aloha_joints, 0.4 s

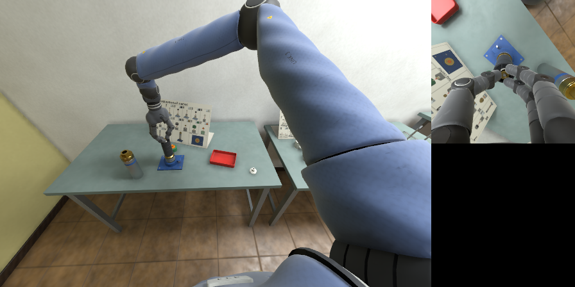R joints 113 8 -117 88 -68 24 53, 809 73 210, 0 -1 -100, -44 90 -1, 5, tips 0 -15 176, 15 14 177, -15 12 178. Torso joints 643. Base. Head -16 41. Camera 139 -26 707, 72 -21 -66, -28 -96 0
[1.981, 0.140, -2.040, 1.531, -1.190, 0.415, 0.922, 0.03, 0.000, -0.015, 0.176, 0.015, 0.014, 0.177, -0.015, 0.012, 0.178, 0.643, 0.000, 0.000, 0.000, -0.281, 0.716]

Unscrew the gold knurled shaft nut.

[2.031, 0.116, -2.124, 1.542, -1.093, 0.469, 0.226, 0.00, 0.000, -0.008, 0.173, 0.015, 0.010, 0.175, -0.015, 0.007, 0.176, 0.643, 0.000, 0.000, 0.000, -0.278, 0.717]
